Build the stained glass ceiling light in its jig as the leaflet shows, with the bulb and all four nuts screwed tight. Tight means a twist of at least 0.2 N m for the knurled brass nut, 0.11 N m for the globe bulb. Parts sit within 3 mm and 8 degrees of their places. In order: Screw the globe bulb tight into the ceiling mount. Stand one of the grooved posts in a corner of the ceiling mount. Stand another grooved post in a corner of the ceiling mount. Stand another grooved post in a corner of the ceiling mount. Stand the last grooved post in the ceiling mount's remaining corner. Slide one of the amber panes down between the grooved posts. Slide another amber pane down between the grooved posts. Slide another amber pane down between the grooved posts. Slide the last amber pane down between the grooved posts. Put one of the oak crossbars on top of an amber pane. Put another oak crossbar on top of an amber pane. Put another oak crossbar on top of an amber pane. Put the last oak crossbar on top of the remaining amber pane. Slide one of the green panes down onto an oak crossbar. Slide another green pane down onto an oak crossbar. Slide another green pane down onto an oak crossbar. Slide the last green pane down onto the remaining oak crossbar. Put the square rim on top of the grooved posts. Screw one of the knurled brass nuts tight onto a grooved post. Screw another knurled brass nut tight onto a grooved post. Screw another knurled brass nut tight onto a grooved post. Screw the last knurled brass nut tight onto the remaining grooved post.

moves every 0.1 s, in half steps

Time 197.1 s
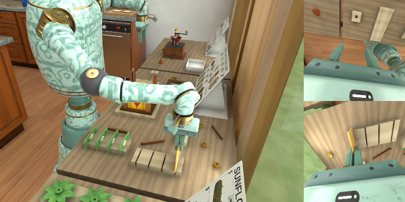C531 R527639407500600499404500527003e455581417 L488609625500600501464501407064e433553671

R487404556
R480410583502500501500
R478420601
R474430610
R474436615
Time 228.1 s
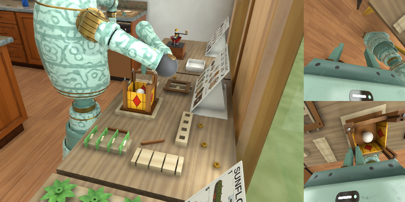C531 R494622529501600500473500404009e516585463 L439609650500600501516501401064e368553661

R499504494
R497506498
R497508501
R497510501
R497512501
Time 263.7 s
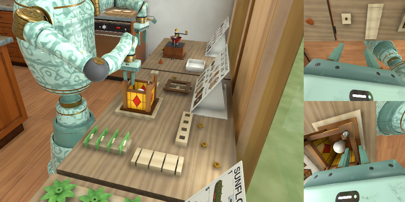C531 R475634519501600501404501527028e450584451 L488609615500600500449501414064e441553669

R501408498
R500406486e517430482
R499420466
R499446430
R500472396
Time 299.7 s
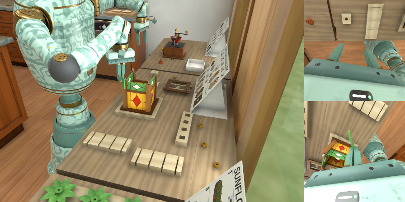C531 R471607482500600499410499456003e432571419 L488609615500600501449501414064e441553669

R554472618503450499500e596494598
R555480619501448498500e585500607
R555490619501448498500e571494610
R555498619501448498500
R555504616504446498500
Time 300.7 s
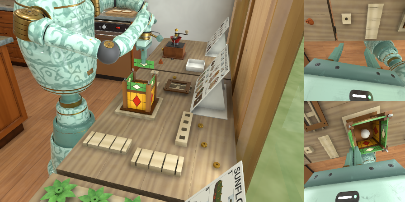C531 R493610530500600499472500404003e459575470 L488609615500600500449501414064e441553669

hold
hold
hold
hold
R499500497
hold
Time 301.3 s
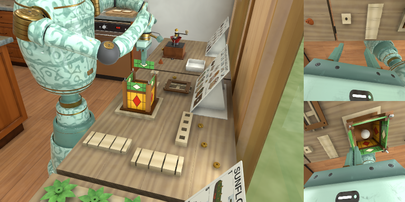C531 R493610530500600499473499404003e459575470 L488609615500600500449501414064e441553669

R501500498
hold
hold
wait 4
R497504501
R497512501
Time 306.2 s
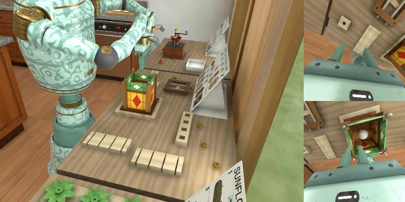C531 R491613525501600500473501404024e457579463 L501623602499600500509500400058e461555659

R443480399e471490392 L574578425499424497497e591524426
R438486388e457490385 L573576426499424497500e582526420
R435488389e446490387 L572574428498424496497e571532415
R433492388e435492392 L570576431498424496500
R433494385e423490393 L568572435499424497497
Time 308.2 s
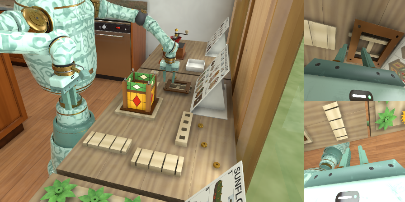C531 R432609422500600501473501404024e362542404 L531657573500600500596500473043e488571623

hold
hold
hold
hold
hold
L497514501
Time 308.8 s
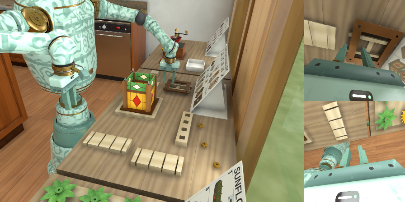C531 R431609422500600500473500404024e362542404 L531656573500600500596500473043e488571623

L496530502
L496536502
L497534501
L497520501
hold
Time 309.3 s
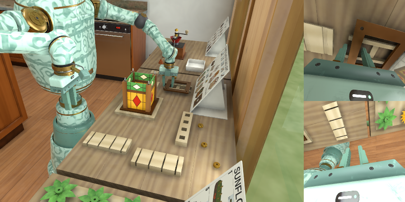C531 R431609422500600500473500404024e362542404 L530665574500600500596500473043e488575621

hold
hold
L500500500500500500460
L500500500500500500460
L500500500500500500472
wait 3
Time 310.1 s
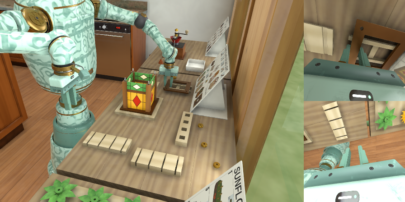C531 R431609422500600500473500404024e362542404 L530665574500600500596500473025e488575621

L499484502
L499462502
L500430500
L499402497e503444524
L494382494e503434524
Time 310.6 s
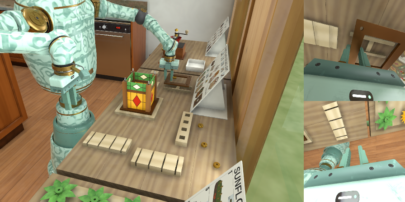C531 R431609422500600500473500404024e362542404 L530651574500600500596500473025e488567625

L487376487e501436520
L473380475e500438514
L459388461
L441404444
L429420431
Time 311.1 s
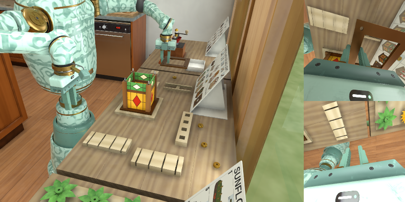C531 R431609422500600500473500404024e362542404 L521620565500600500596500473025e489551628

L418438421
L413456415
L409472413
L409482410
L407494409
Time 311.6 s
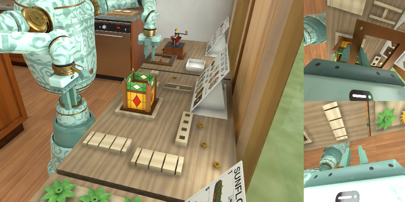C531 R431609422500600500473500404024e362542404 L498610543500600501596500473025e493542613

L406502411497502501500
L410508416
L419514424
L440516443
L464516464
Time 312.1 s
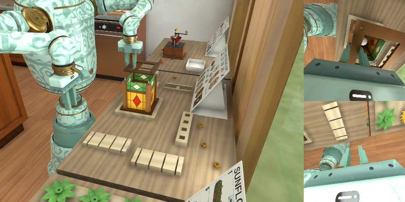C531 R431609422500600500473500404024e362542404 L477612523500600501596501472025e495540589

L482522483
L493526496
L500518500
hold
hold
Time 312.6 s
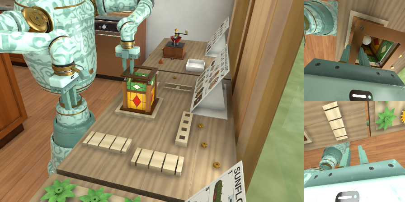C531 R431609422500600500473500404024e362542404 L474618520499600500596501472025e495544586

hold
hold
hold
L499498502499500497500
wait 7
L499500502
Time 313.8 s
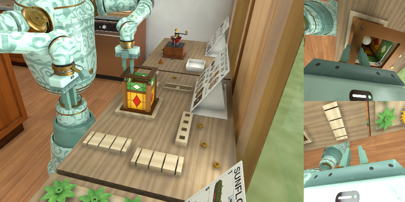C531 R431609422500600500473500404024e362542404 L474618520500600500596500472025e495543586

L501502503500498500500
L501504503
L500506500
L500506500499500497500
L500506500
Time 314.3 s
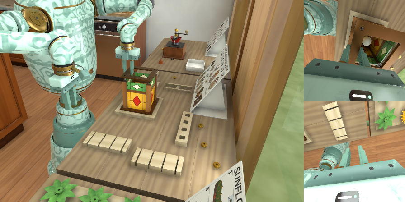C531 R431609422500600500473500404024e362542404 L474620520500600500596500473025e495545586

L498508499
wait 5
L499496502
hold
hold
hold
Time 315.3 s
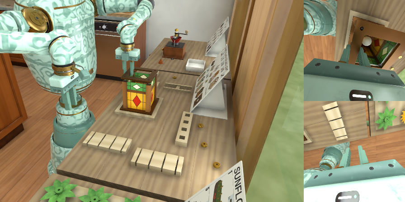C531 R431609422500600500473500404024e362542404 L474621520500600500596500473025e495545585

L499506502
L499512502
L497516501
L497514501
L497508501
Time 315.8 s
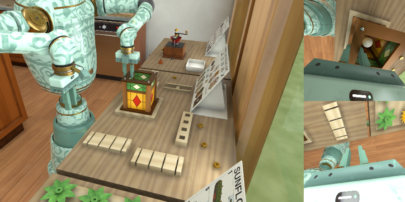C531 R432609422500600500473500404024e362542404 L474625520500600500596500472025e495548585

hold
hold
L497500501500500500519
hold
hold
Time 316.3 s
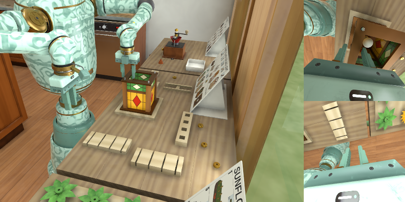C531 R431609422500600500473500404024e362542404 L473625520500600501596500472044e495548585

hold
L502498501
hold
hold
hold
L500484500
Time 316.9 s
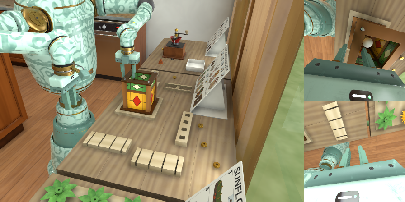C531 R431609422500600500473500404024e362542404 L473625520500600501596500472044e495548585

L500464500500498500500
L503442507500496500500
L513428516500494500500
L537436539500490500500
L558456561502486501500
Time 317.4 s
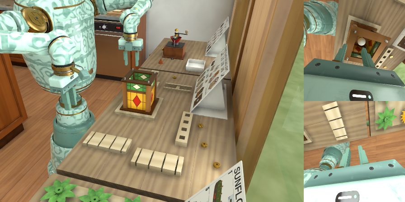C531 R431609422500600501473501404024e362542404 L479609526501600500598499479044e495537592

L576486577502484501500
L585512586500484500500
L585528588500484500500
L584538587500484500500
L582544586501486498500
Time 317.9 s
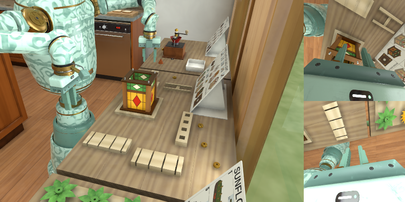C531 R431609422500600501473501404024e362542404 L500613546500600500600500492044e492542616

L581548583501486498497
L581552581501486498500
L578556581501486498500
L576556580500488500500
L578558578500488500500
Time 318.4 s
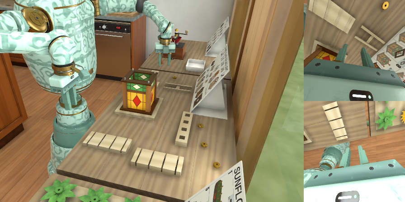C531 R431609422500600500473500404024e362542404 L524630571499600500600501506041e488553629

L578562578501486498500
L576562577501486498500
L574562576499486497500
L569560570499484497500
L552548552499486497500
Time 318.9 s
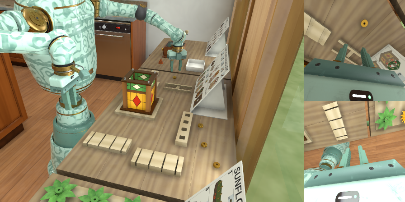C531 R431609422500600500473500404024e362542404 L544646591499600500598501520041e488564628

L534538532501490498500
L519534515501494498500
L506530502
L501518498
hold
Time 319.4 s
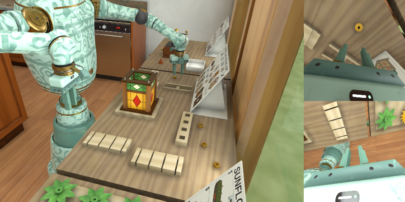C531 R431609422500600500473500404024e362542404 L547653594499600500597501524041e488569623

hold
hold
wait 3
L495504518
L491512535e488496521
L488518550
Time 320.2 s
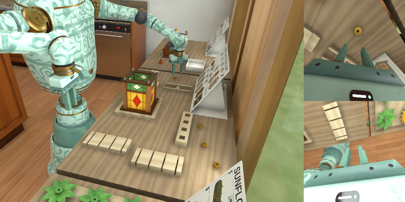C531 R431609422500600500473500404024e362542404 L546655598500600500597500524041e488569626

L488522554
L489532545
L493538529
L497536512
L499530502
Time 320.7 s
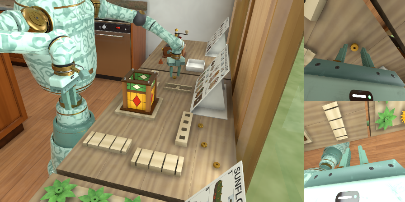C531 R431609422500600500473500404024e362542404 L544664608500600500597500524041e485573628

L500518500
hold
hold
hold
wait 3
L497498501500500500460
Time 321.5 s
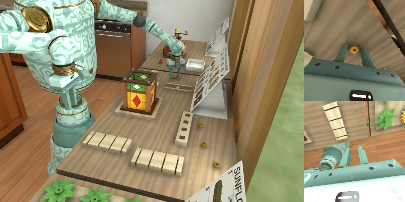C531 R431609422500600500473500404024e362542404 L544666608500600500597500524036e485575627

hold
L500500500
hold
hold
hold
L498484499500498500500
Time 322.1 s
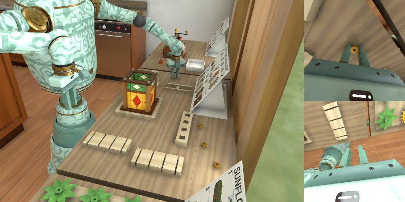C531 R431609422500600500473500404024e362542404 L544666608500600500597500524024e485575627

L497464498500496500500
L489436488500490500500
L478416471498484499500e495444535
L465408452500482500500
L451408436499478502500
